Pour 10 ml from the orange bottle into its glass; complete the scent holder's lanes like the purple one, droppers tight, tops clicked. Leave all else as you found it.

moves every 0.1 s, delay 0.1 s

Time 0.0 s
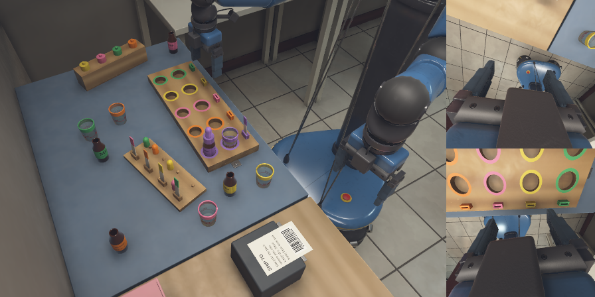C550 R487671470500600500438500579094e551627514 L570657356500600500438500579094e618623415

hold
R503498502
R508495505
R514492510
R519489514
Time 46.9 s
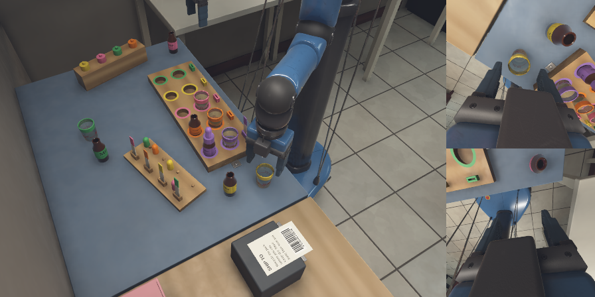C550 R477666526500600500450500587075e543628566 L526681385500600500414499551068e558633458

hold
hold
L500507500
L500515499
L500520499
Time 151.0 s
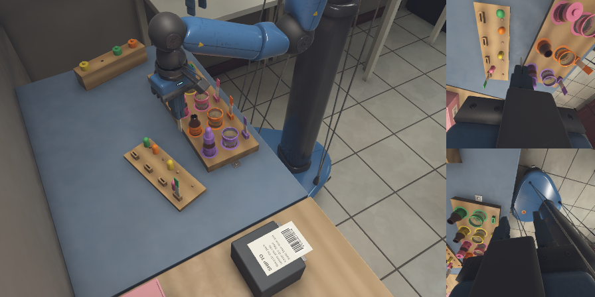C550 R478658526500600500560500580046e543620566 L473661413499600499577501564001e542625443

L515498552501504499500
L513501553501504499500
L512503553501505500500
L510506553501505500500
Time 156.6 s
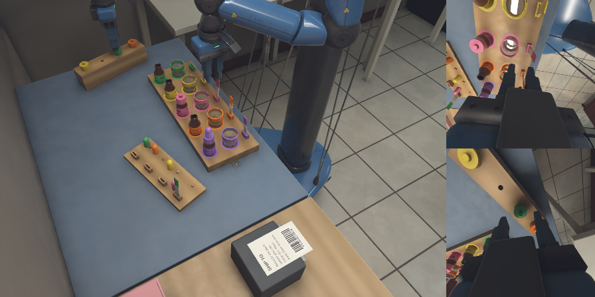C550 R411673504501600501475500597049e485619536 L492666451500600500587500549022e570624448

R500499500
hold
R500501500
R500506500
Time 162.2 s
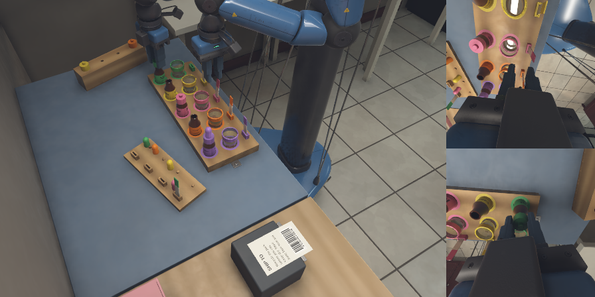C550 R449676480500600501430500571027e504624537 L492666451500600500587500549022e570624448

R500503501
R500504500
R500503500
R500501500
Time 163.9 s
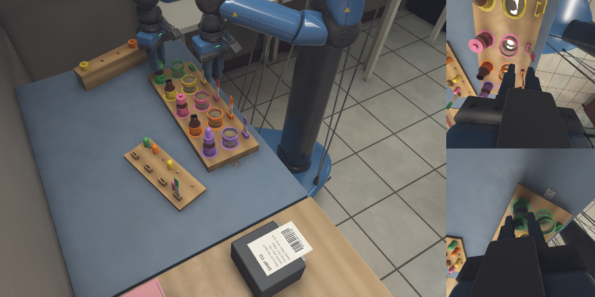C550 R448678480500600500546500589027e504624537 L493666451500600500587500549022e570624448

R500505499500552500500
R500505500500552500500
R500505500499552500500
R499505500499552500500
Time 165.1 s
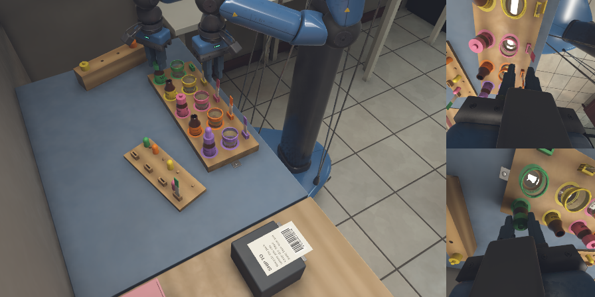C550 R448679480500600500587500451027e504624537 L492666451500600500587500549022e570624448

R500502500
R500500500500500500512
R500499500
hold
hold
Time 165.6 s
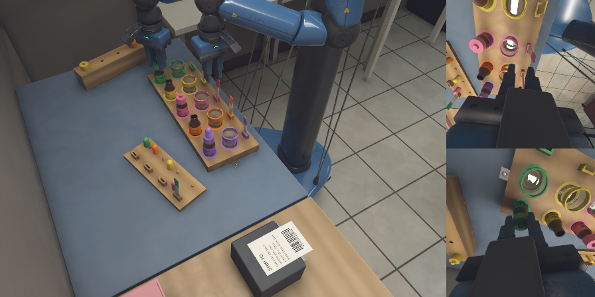C550 R448678480500600500587500450031e504624537 L492666451500600500587500549022e570624448

R500500500499497500500
R500500500499485500500
R500500500500472500500
R500500500500459500500
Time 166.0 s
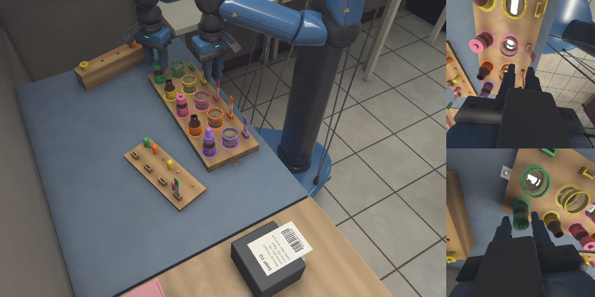C550 R448678480500600499591500459039e504624537 L492666451500600500587500549022e570624448

R500500500500451500500
R500500500500448500500
R500500500500447500500
R500499500500447500500
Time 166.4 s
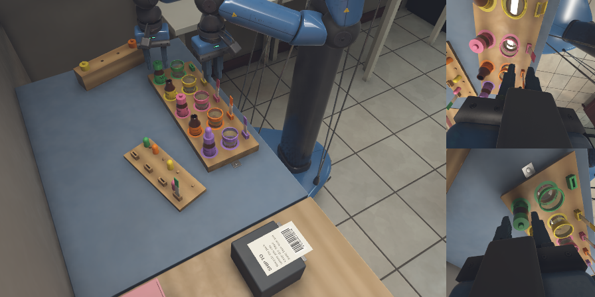C550 R448678480500600499596500527039e504624537 L492666451500600500587500549022e570624448

R500499500500447500500
R500500500500447500500
R500500500500447500500
R500500500500447500500
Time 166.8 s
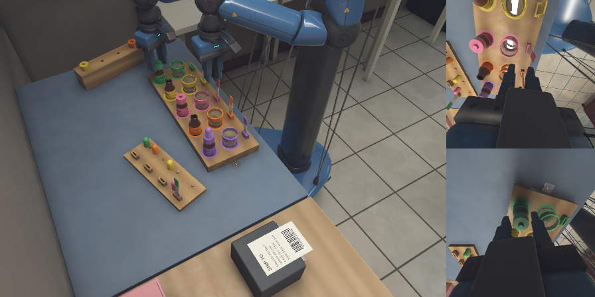C550 R448678480501600500547500588039e504624537 L492666451500600500587500549022e570624448

R500500500500448500500
R501500500500448500500
R501499500500447500500
R500500500500447500500
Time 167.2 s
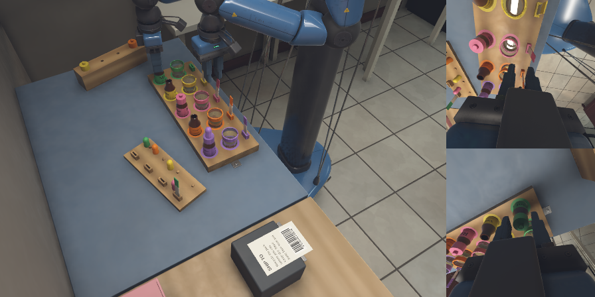C550 R448678480501600500469500595039e504624537 L492666451500600500587500549022e570624448

R500500500500447500500
R500500500500447500500
R500500500500447500500
R500500500500447500500
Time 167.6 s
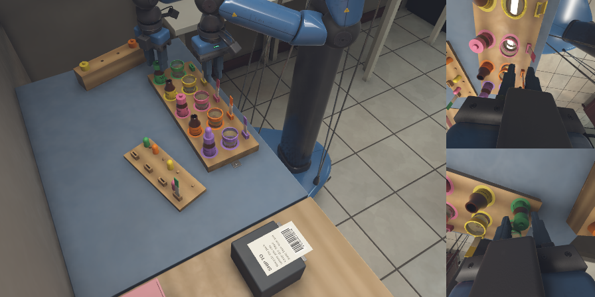C550 R448678480500600500410500543039e504624537 L492666451500600500587500549022e570624448

R500499500500447500500
R500499500500448500500
R500500500500448500500
R500500500500447500500
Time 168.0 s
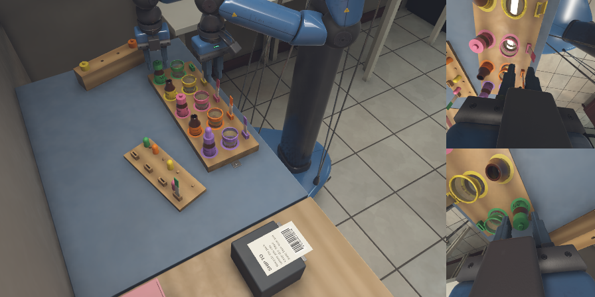C550 R448678480500600501406500465039e504624537 L492666451500600500587500549022e570624448

R500500501500447500500
R500500501500447500500
R500500500500447500500
R500500500500447500500
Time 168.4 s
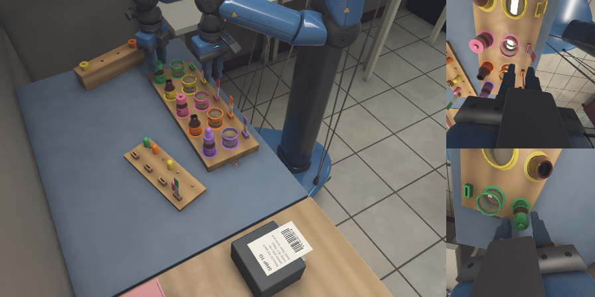C550 R448678480500600501461500408039e504624537 L492666451500600500587500549022e570624448

R500500500500449500500
R500500500499455500500
R500499500499464500500
R500499500500480500500
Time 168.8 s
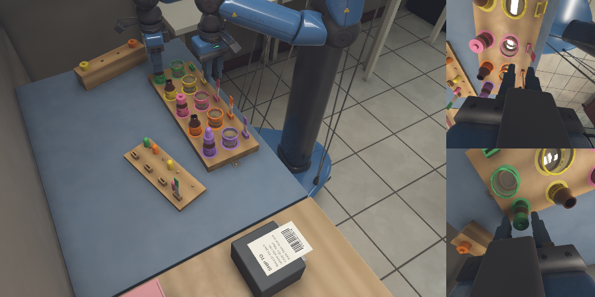C550 R448678480500600500534500406039e504624537 L492666451500600500587500549022e570624448

hold
R501500500500499500500
R500500500500500500475
R500500500
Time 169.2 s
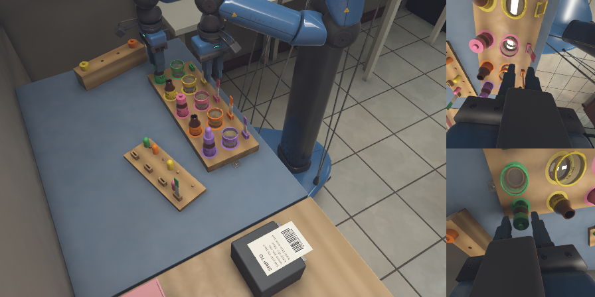C550 R448678480500600500551500414039e504624537 L492666451500600500587500549022e570624448

hold
hold
hold
hold
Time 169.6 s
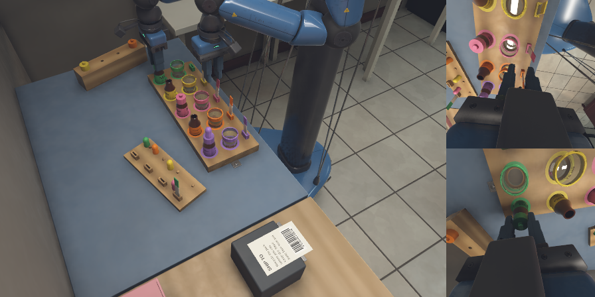C550 R448678480500600500551500414027e504624537 L492666451500600500587500549022e570624448

R500500500
R500503500
R500505500500502500500
R500506500500514500500
R500506500500529500500
R500506500500542500500
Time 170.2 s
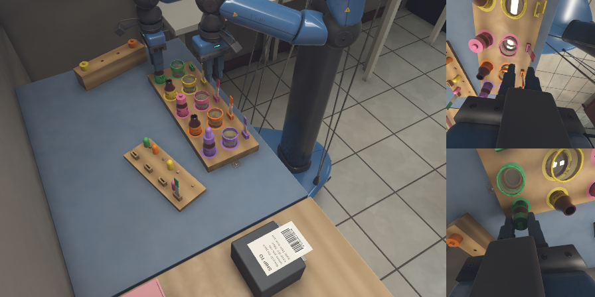C550 R448678480500600500537500407027e504624537 L493666451500600500587500549022e570624448

R500506500500549500500
R500506500500553500500
R500506500500554500500
R500506500500553500500
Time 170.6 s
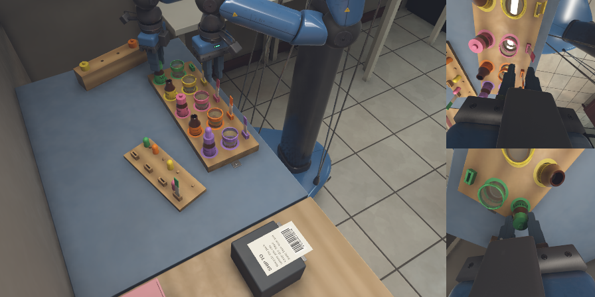C550 R448678480500600500465500406027e504624537 L493666451500600500587500549022e570624448

R500506500500553500500
R500506500500554500500
R500506500500554500500
R500506500500553500500
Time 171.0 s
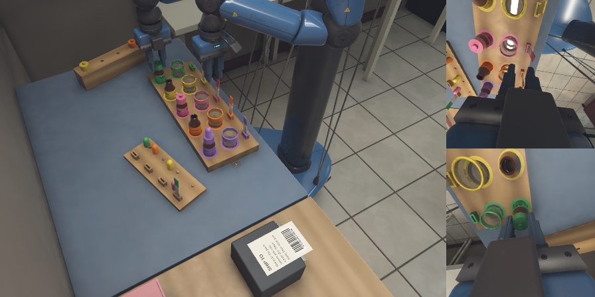C550 R448679480500600501408500461027e504624537 L493666451500600500587500549022e570624448

R500506500500553500500
R500506500500554500500
R500506500500554500500
R500506500500554500500
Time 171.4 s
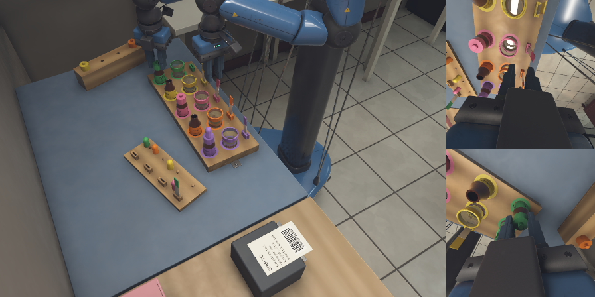C550 R448679480500600500408500539027e504624537 L493666451500600500587500549022e570624448

R500506500500553500500
R500506500500553500500
R500506500500554500500
R500506500500554500500
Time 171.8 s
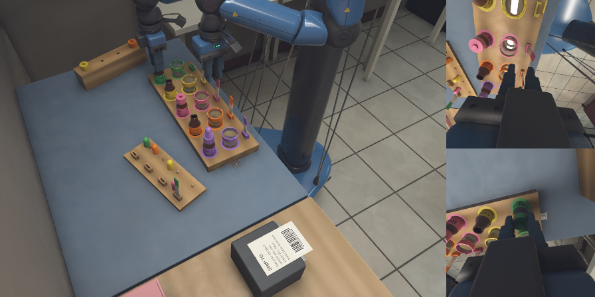C550 R448679480500600500464500593027e504624537 L493666451500600500587500549022e570624448

R500506500500554500500
R500506500500553500500
R500506500500553500500
R500506500500554500500
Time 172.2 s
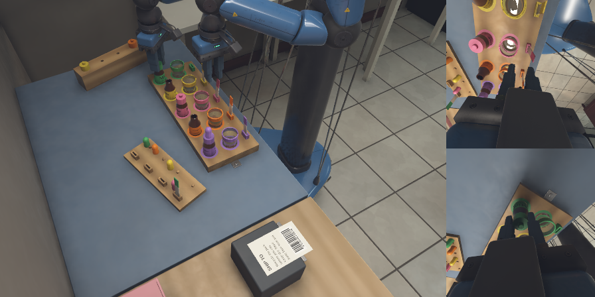C550 R448679480500600500542500591027e504624537 L493666451500600500587500549022e570624448

R500506500500554500500
R500506500500553500500
R500506500500553500500
R500506500500554500500
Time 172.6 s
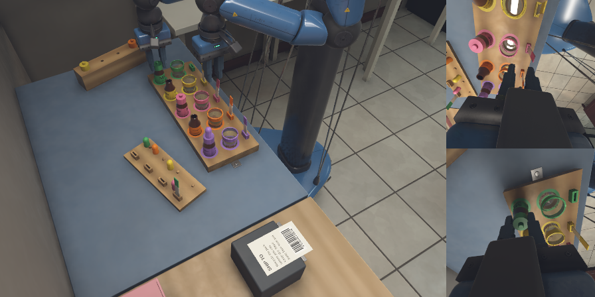C550 R448679480500600500595500532027e504624537 L493666451500600500587500549022e570624448

R500506500500553500500
R500506500500545500500
R500506500500536500500
R500506500500521500500
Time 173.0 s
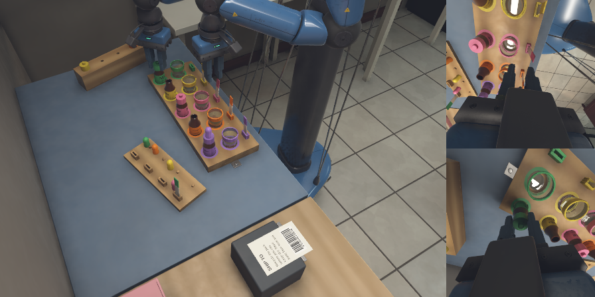C550 R448679480500600500592500462027e504624537 L493666451500600500587500549022e570624448

hold
R500506500500502500500
hold
hold
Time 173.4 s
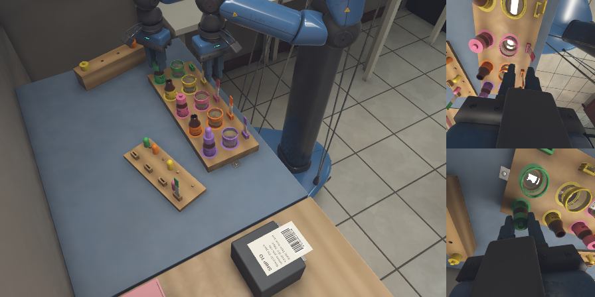C550 R448679480499600500587500450027e504624537 L493666451500600500587500549022e570624448

R500503500
R500500500500500500512
hold
hold
hold
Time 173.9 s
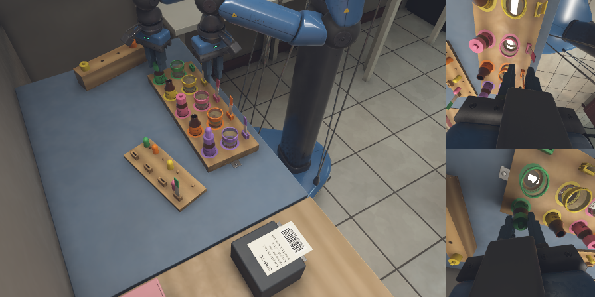C550 R448679480500600500587500450027e504624537 L492666451500600500587500550022e570624448

hold
hold
R500500500500497500500
R500500500500485500500
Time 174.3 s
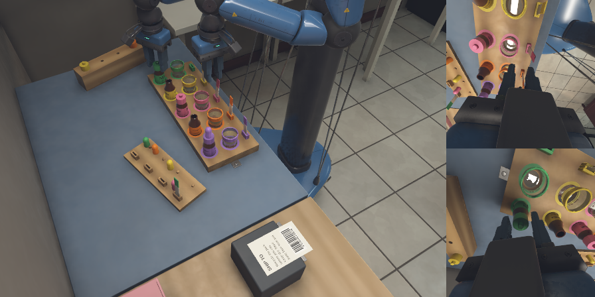C550 R448679480499600500587500450039e504624537 L492666451500600500587500549022e570624448

R500500500500472500500
R500500500500459500500
R500500500500451500500
R500499500500448500500
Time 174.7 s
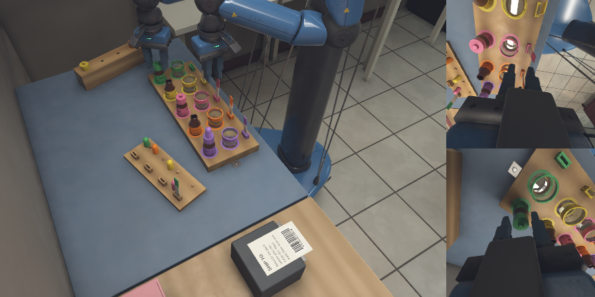C550 R448679480500600500599500488039e504624537 L492666451500600500587500549022e570624448

R500499500500447499500
R500500500500447499500
R500500500500447500500
R500500500500447500500
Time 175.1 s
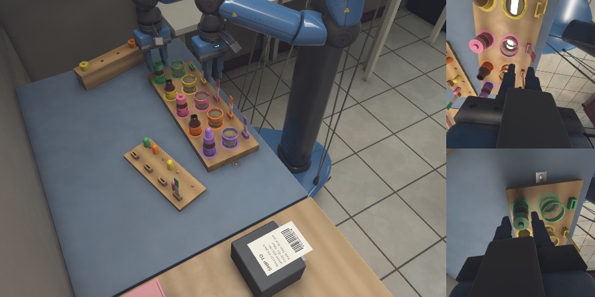C550 R448679480501600500578500563039e504624537 L492666451500600500587500549022e570624448

R501500501500448500500
R501500501500448500500
R500500500500447500500
R500500500500447500500
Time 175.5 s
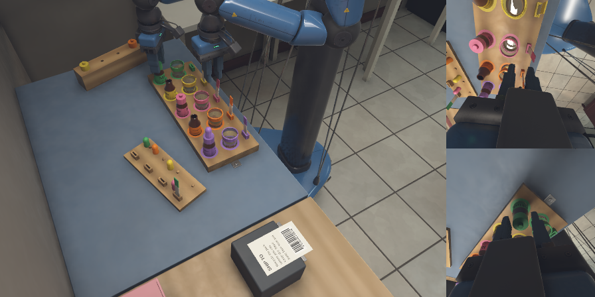C550 R448679480501600500509500600039e504624537 L492666451500600500587500549022e570624448

R500500500500447500500
R500500500500447500500
R500500500500447500500
R500500500500447500500
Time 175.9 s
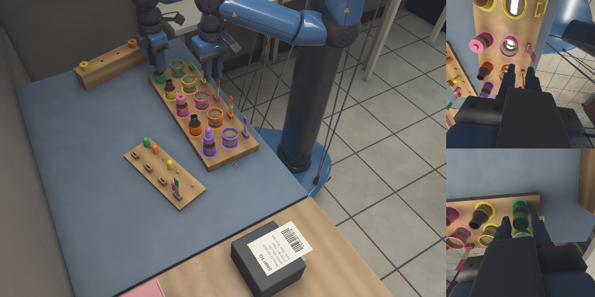C550 R448679480500600500434500575039e504624537 L492666451500600500587500549022e570624448

R500500500500448500500
R500499500500448500500
R500499500500447500500
R500500500500447500500
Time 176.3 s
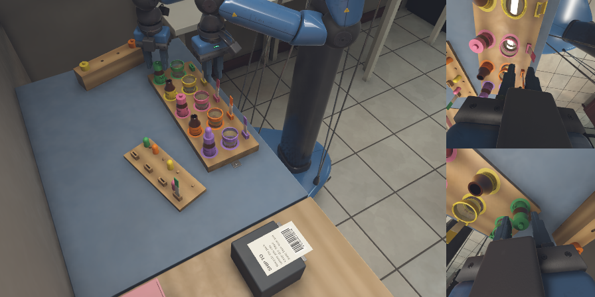C550 R448679480500600500400500505039e504624537 L492666451500600500587500549022e570624448

R500500500500447500500
R500500500500447500500
R500500500500447500500
R500500500500448500500
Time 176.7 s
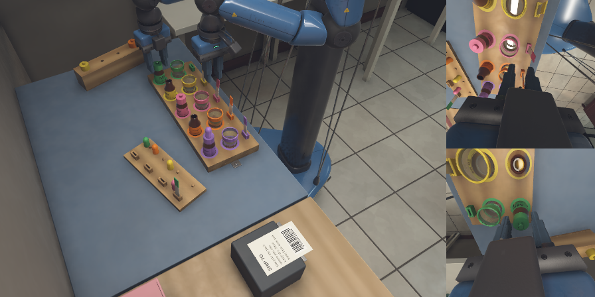C550 R448679480500600500428500431039e504624537 L492666451500600500587500549022e570624448

R500500500500448500500
R500500500500447500500
R500500500500448500500
R500500500499455500500
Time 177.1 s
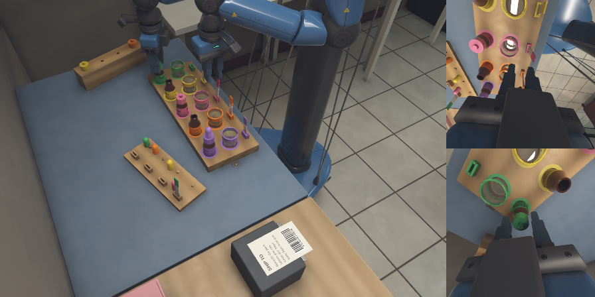C550 R448679480500600500500500400039e504624537 L492666451500600500587500549022e570624448

R500499500499464500500
R501499500500480500500
hold
R500500500500499500500
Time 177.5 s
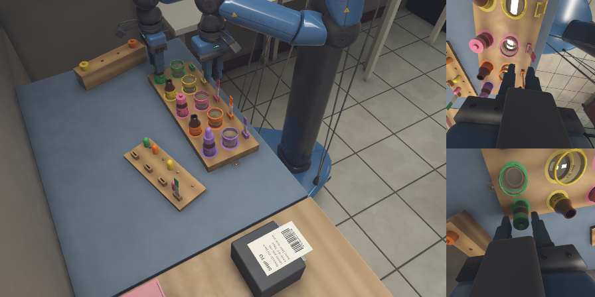C550 R448679480500600500550500413039e504624537 L492666451500600500587500549022e570624448

R500500500500500500475
hold
hold
hold
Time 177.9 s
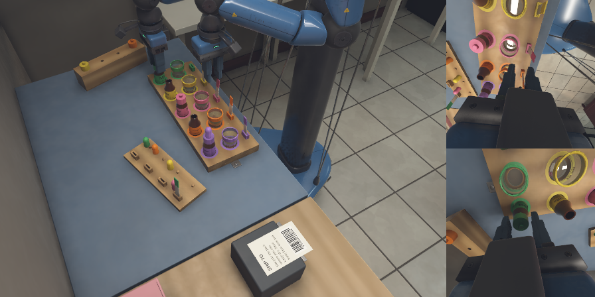C550 R448679480500600500551500414038e504624537 L492666451500600500587500549022e570624448

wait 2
R500500500
R500503500
R500506500500502500500
R500507501500514500500
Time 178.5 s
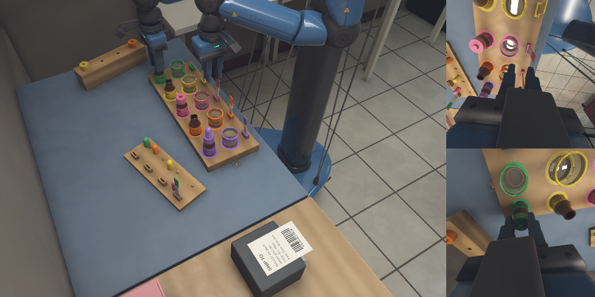C550 R448679480500600500551500414027e504624537 L492666451500600500587500549022e570624448

R500508501500528500500
R500509500500540500500
R500509500501549500500
R500510501501552500500
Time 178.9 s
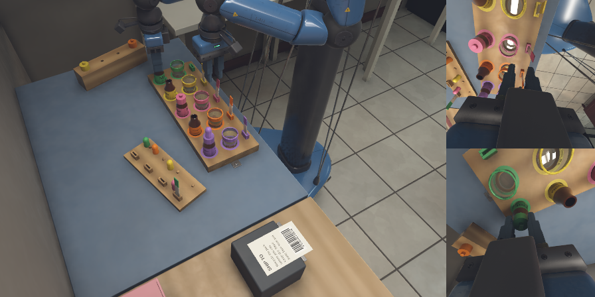C550 R448679480500600499515499401027e504624537 L493666451500600500587500549022e570624448

R500510501500552500500
R500511501500552500500
R500511501501553500500
R500512501501553500500
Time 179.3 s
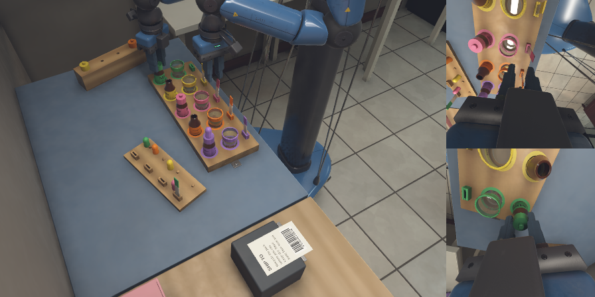C550 R448679480499600500441499419027e504624537 L493666451500600500587500549022e570624448

R500512501500552499500
R500513501500552499500
R500513501501552499500
R500513501500552499500
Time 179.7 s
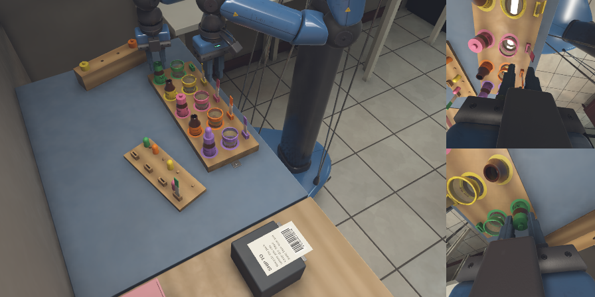C550 R448679480499600500401499485027e504624537 L493666452500600500587500549022e570624448

R500513501500553499500
R500513501500553499500
R501513501500552499500
R501513501500552499500
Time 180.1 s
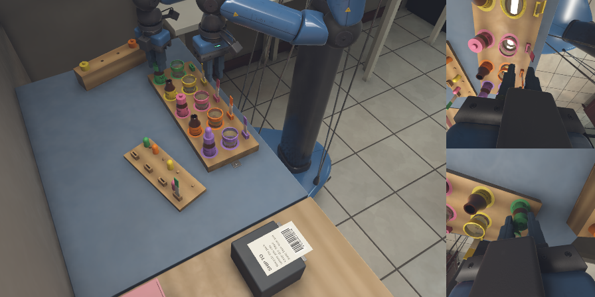C550 R448679480500600500420500560027e504624536 L493666451500600500587500549022e570624448

R501513501500553499500
R501513500500553499500
R501513500499552499500
R501513500499552500500
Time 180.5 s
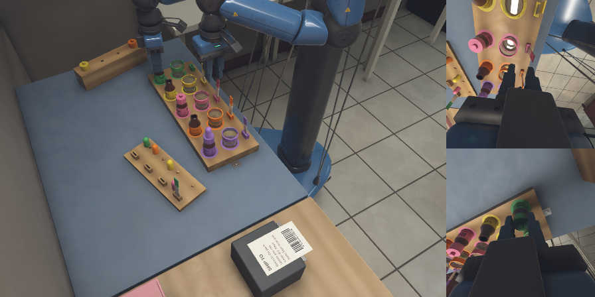C550 R448680480500600501486499599027e504624536 L493666452500600500587500549022e570624448

R501513500500552500500
R501513500500553499500
R500513501499553499500
R500514501499553500500
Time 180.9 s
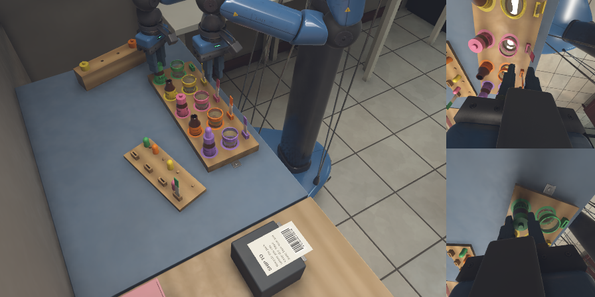C550 R448680480500600500560500580027e504624536 L493666452500600500587500549022e570624448

R499513501500552500500
R499513501501545500500
R499513501501536500500
R499512501501521500500
